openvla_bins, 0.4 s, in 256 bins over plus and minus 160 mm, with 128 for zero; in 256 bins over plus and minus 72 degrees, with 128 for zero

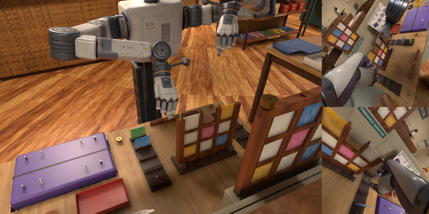R 25 27 819, -9 87 49, 31 49 -81, 6, tips 15 32 124, 16 62 125, 7 43 74, -10 40 66, -22 39 59. L 239 -225 905, 3 80 60, 30 -58 76, 3, tips 15 -34 124, 16 -60 125, 7 -44 74, -10 -40 66, -21 -39 59. Base. Camera 719, -3 -80 -60

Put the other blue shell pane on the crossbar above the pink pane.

79 165 165 136 128 119 16 128 128 128 128 128 128 128 128 128 128 128 128 128 128 128 128 128 128 128 128 128 8 128 128 128 128 128 128 128 128 128 128 128 128 128 128 128 128 128 128
